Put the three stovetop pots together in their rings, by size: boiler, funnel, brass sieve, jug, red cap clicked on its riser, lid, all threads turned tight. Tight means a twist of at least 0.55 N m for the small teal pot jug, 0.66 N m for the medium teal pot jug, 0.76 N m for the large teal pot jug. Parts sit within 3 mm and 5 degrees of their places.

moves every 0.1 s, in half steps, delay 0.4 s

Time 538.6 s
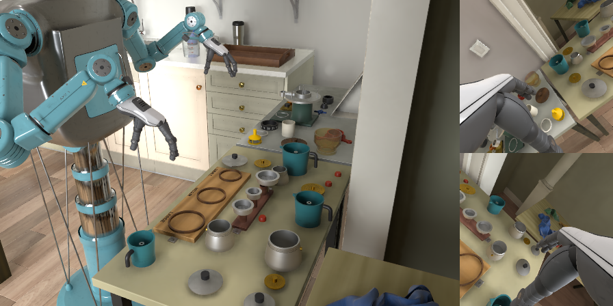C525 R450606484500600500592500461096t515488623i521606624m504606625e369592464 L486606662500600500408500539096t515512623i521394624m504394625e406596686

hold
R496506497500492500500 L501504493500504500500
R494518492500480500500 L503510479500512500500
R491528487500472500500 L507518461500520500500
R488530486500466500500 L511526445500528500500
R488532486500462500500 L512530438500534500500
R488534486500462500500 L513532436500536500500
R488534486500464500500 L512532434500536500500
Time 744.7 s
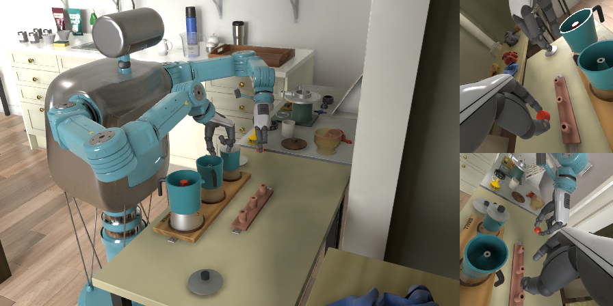C525 R490628524500600500582500558023t515521624i515573625m506544574e431593449 L518637552500600500501500600009t515471624i516439625m507455562e511593647

R487500391 L412510482500514500500
R487502393 L433532485500510500500
R489500392 L463542493499506503500
R489502392 L488540497
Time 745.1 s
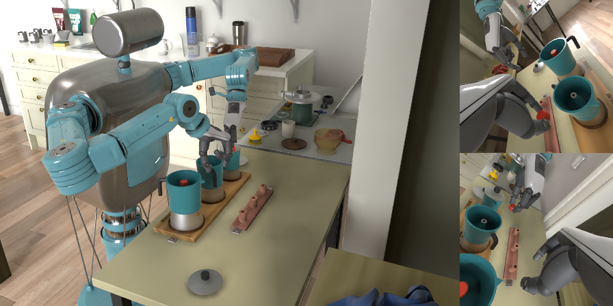C525 R487628500500600500582500558023t515521624i515573625m506544574e414595441 L495634547500600500510500600009t515471624i516439625m507455562e512588642

R489508392 L498524501
R489522397 L500508500
R490544408
R490568423e479514499
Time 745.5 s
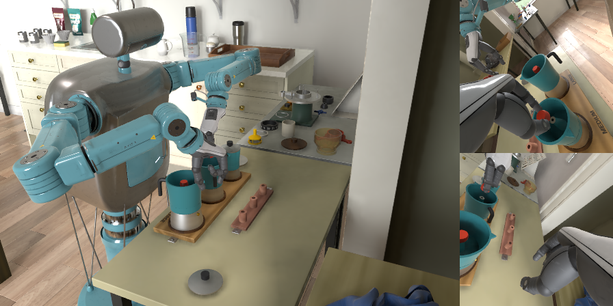C525 R485628477500600500582500558023t515521624i515573625m506544574e401597437 L480638544500600500518500598009t515471624i516439625m507455562e514589634

R495590447
R497600470
R499602489
R498596496
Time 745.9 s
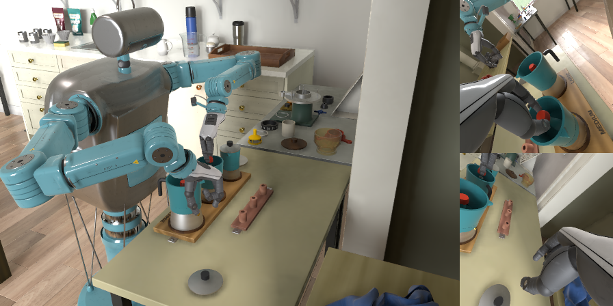C525 R482633455500600500582500558023t515521624i515573625m506544574e395600437 L480642544500600499518501598009t515471624i516439625m507455562e514592634

R500574500
R501548502
R501524502
hold
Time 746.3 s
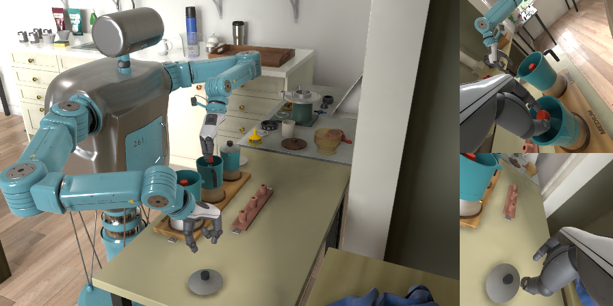C525 R481653448499600500582500558023t515521624i515573625m506544574e393605437 L480642544500600500518501598009t515471624i516439625m507455562e514592634

hold
hold
hold
hold
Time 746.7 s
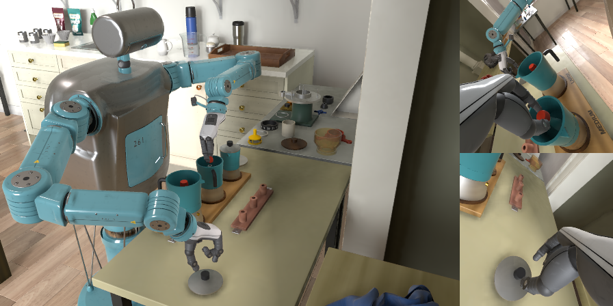C525 R481664448500600500582500558023t515521624i515573625m506544574e393609437 L480642544500600500518501598009t515471624i516439625m507455562e514592634

R500498500
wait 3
R496506502 L501508497502500499500
R494514501502500499500 L502514495
R494522501 L503516496
R498526501t500502500i500498500 L502512499
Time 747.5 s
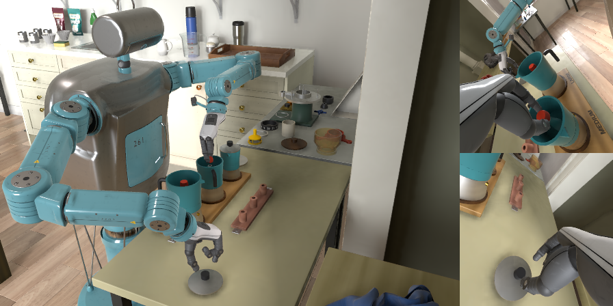C525 R481664448500600500582500558023t515521624i515573625m506544574e393609437 L480642544500600500518500598009t515471624i516439625m507455562e514592634

R501528502t500504500i500495500 L500508500
R500528500e504502500 L500508500
R500522500t499500500i500499500 L500512500
R500512500t500504499i500496499m500500499 L500514500e500500500
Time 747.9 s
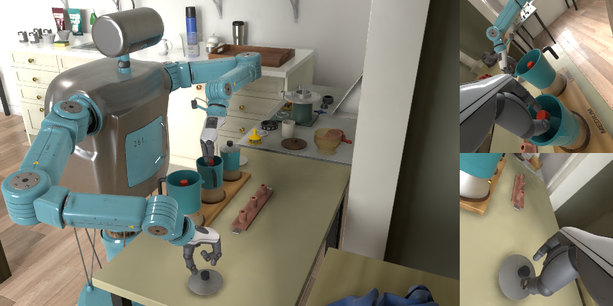C525 R480668448500600501582500557023t515521624i515573625m506544574e392610437 L480644543500600501518500598009t515471624i516439625m507455562e515593633

R500506500t500500501i500498500m500500501
R500504500t500503500i500496500 L500502500
Rt500503501m500500501
Rt500505500i500496500
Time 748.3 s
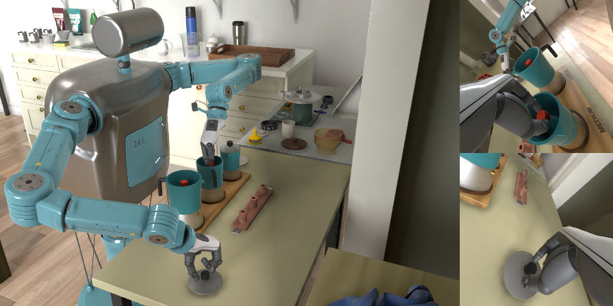C525 R480673448500600501582500558018t515524624i515570625m506544574e393611437 L480646543500600500518500598009t515471624i516439625m507455562e515594633

Rt500504500i500496500 L500502500
Rt500505500i500496500
Rt500504500i500495500
Rt500502499i500497499m500500499
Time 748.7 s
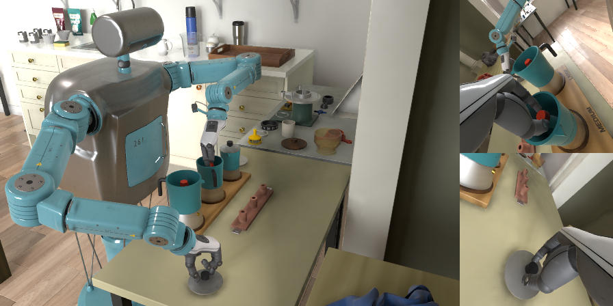C525 R480674448500600501582500558013t515527624i515566625m506543575e393611438 L480647543500600500518500598009t515471624i516439625m507455562e515594633

Rt500506498i501494498m500500497
Rt501510497i502490497
Ri502491497m500500497 Lt501492498i501507498
Rt501511497i501491497m500500497 Lt500497499i500502499
Ri501491497m500500497 L500500500t500501500i500499500
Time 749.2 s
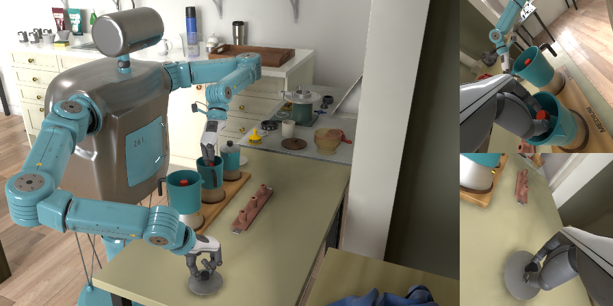C525 R480673448500600500582500558009t515529625i515563626m506544574e393611438 L480647543500600500518500598009t515471624i516439625m507455562e515594633

Rm500500497 Lt500501500i500499500
Rm500500497 Lt500502500i500498500
Lt500502500
Rm500500497 L500498500
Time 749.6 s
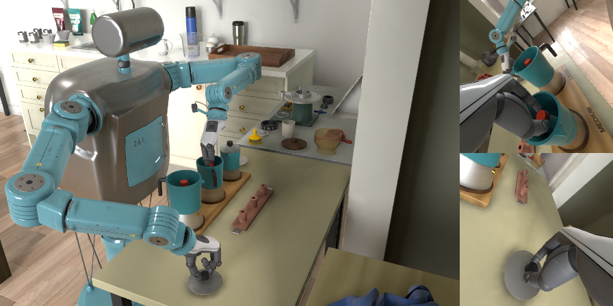C525 R480674448500600500582500558007t515530624i516562625m506544570e393611438 L480647543500600500518500598010t515472624i516438625m507455562e515594633

L501484502i500498500m500500501
Rm500500497 L499472503t500497500i500502500m499501512
L499480503t500495500i500504500
Lt500495500
Rm500501498 Lt500495500i500505500
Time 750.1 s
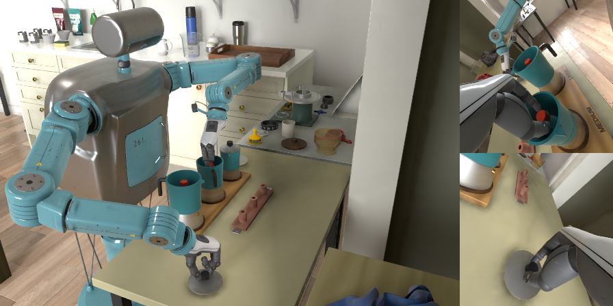C525 R480674448500600501582500558007t515531624i516562625m506544567e393611438 L480647543500600500518500598013t515474624i515436625m507455562e515593633

L500502500t500496500i500505500
L500504500t500496500i500505500
Lt500496500i501505500
L502502499t500496500i501505500
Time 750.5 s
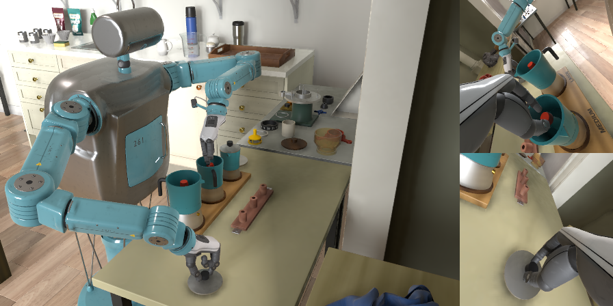C525 R480673448500600500582500558007t515531624i516562625m507544564e393611438 L480643544500600500518500598008t515471624i516438625m506457573e514592633

L500502500t500496500i501505500
L500504500t500496500
Lt500496500i500503500
L500506500t500495500
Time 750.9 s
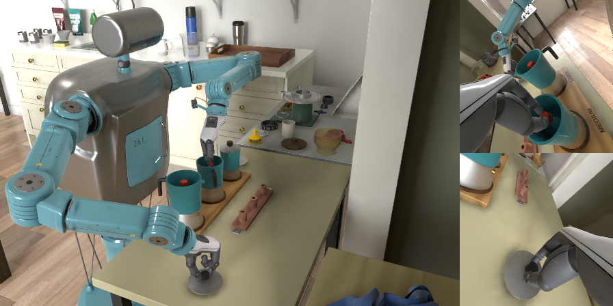C525 R480674448500600500582500558008t515531624i516562625m507545562e393611438 L480644544500600500518500598001t515466624i516444626m506456574e514592633

L500510500t500495500
L500514500t500494498i501507498m500500499
L501522502t500493497i501507498m500500498
L501530502i501507498m500500497
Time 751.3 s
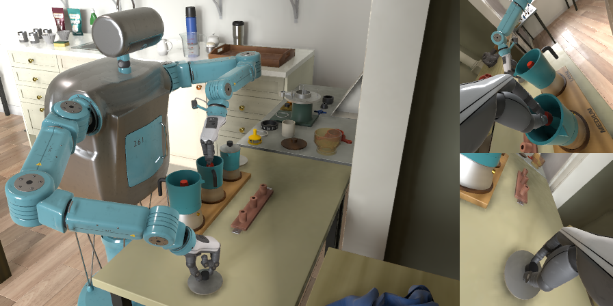C525 R480673448500600500582500558008t515531624i516562625m507545562e393611438 L480644543500600500518500598000t515462624i517448626m506456574e514592633

L502534504m500500497
L502534504t501491497
hold
hold
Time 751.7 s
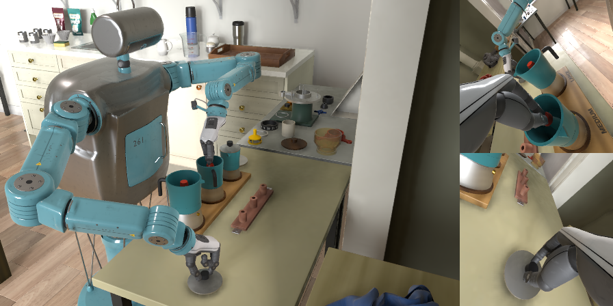C525 R480673448500600500582500558008t515531624i516562625m507545562e393611438 L480644543500600499518501598000t515463625i517450625m506456573e514593633

R502484499 L503518505m500500499
R502464499 L503500505
R502436499 L501474506t501497498i500498500m501500500
R500414500 L502446508t500508500i498484502m500500503
R500400500 L507434530t500516500i498476501m500500504
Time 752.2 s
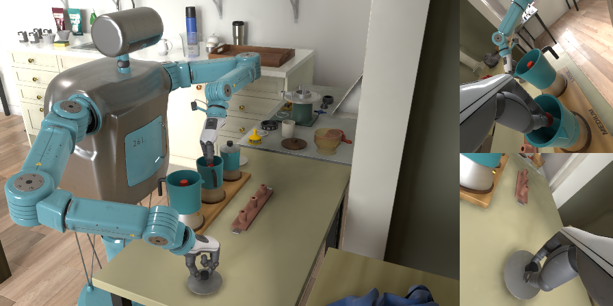C525 R480674448500600500582500558008t515531624i516562625m507545562e393611438 L480645543500600499518501598000t515464625i517452625m506456571e514593633

R500396500 L516440557t500516500i498478500m500500504
R500396504500500500500 L523458582m500500502e469486594
R500396513 L526476594e458498608
R499402531 L528490597
